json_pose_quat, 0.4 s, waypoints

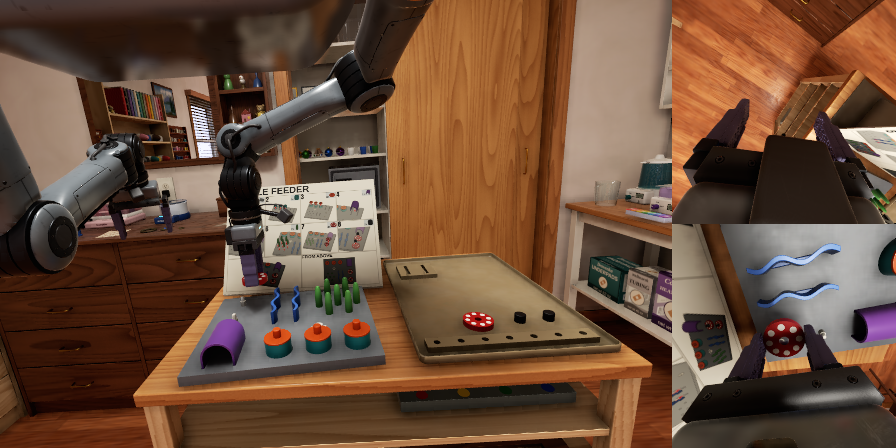R 395 42 97, 0 0 -100, -100 3 0, 55. L 542 326 193, 28 8 -96, 30 -95 0, 94. Base. Camera -300 -103 361, 97 -6 -23, -8 -99 -8
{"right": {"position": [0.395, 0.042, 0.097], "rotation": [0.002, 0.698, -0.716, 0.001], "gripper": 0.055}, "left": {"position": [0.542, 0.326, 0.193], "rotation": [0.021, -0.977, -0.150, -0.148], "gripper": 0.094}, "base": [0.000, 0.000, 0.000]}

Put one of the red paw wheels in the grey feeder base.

{"right": {"position": [0.408, 0.078, 0.065], "rotation": [0.000, 0.698, -0.716, 0.001], "gripper": 0.045}}
